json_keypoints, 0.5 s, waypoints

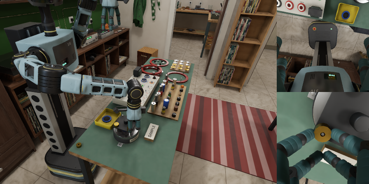R 590 -273 103, 0 0 -100, -29 96 0, 19, tips 19 -18 131, 19 18 131, -19 7 128, -19 -7 129. L 412 0 510, 0 0 -100, 0 -100 0, 112, tips 19 66 131, 19 -66 131, -19 -66 131, -19 66 131. Base. Camera 702 -811 680, -14 82 -56, 98 19 3
{"right": {"points": [589.8, -273.3, 222.9, 595.4, -292.3, 103.0, 583.8, -254.6, 102.9], "thumb": [18.7, -17.7, 131.1], "index": [18.6, 17.9, 131.0], "middle": [-18.6, 7.3, 128.3], "ring": [-18.6, -7.1, 128.7]}, "left": {"points": [412.4, -0.2, 629.8, 412.3, -65.7, 509.7, 412.4, 66.0, 510.0], "thumb": [18.6, 66.1, 131.0], "index": [18.6, -66.1, 131.0], "middle": [-18.6, -66.1, 131.0], "ring": [-18.6, 66.1, 131.0]}, "base": [0.0, 0.0, 0.000]}

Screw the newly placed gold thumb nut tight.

{"right": {"points": [589.6, -287.3, 222.9, 579.7, -308.5, 102.9, 598.6, -265.6, 102.9], "thumb": [18.8, -22.1, 131.2], "index": [18.6, 22.7, 131.3], "middle": [-18.6, 12.4, 128.4], "ring": [-18.6, -12.4, 128.8]}, "left": {"points": [411.7, 0.2, 629.9, 411.8, -65.4, 509.8, 411.8, 66.3, 510.0]}, "base": [-0.1, 0.0, 0.000]}
